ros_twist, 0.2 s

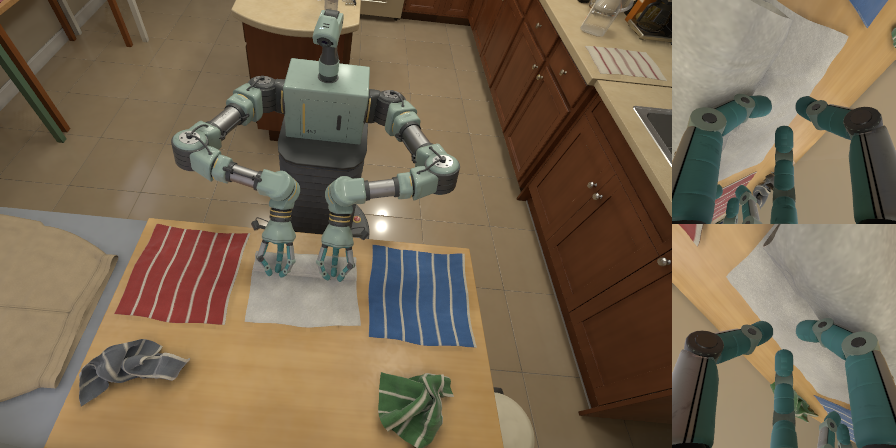R 624 -80 923, 67 0 -75, -37 87 -33, 24, tips 0 -20 146, 18 10 147, -17 10 147. L 618 84 922, 66 1 -75, 37 87 33, 25, tips 0 21 147, 18 -11 147, -17 -10 147. Base. Camera 1097 61 1848, -58 1 -82, -8 99 7

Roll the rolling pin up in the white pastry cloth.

right_twist: {linear: {x: 0.000, y: 0.000, z: 0.000}, angular: {x: 0.00, y: 0.00, z: 0.00}}
right_gripper: {position: 0.025}
right_thumb: {thumb_x: 0.000, thumb_y: 0.000, thumb_z: 0.000}
right_index: {index_x: -0.007, index_y: -0.005, index_z: -0.002}
right_middle: {middle_x: 0.000, middle_y: 0.000, middle_z: 0.000}
left_twist: {linear: {x: 0.000, y: 0.000, z: 0.000}, angular: {x: 0.00, y: 0.00, z: 0.00}}
left_gripper: {position: 0.026}
left_thumb: {thumb_x: 0.000, thumb_y: 0.000, thumb_z: 0.000}
left_index: {index_x: -0.006, index_y: 0.004, index_z: -0.002}
left_middle: {middle_x: 0.000, middle_y: 0.000, middle_z: 0.000}
cmd_vel: {linear: {x: 0.000, y: 0.000}, angular: {z: 0.00}}
